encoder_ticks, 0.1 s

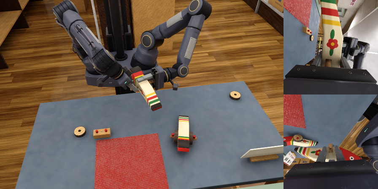R joints -26 38 -2 79 15 69 89, 464 54 1000, -18 49 -85, -94 -35 0, 28. L joints 43 34 33 120 74 56 -58, 450 87 996, 34 -94 -1, 5 1 100, 49. Torso joints 456. Base. Camera 1282 38 1717, -73 5 -69, 11 99 -5
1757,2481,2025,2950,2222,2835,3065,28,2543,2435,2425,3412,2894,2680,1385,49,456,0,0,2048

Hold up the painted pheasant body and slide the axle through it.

1756,2478,2024,2946,2221,2842,3067,28,2543,2435,2426,3412,2894,2680,1384,39,456,0,0,2048
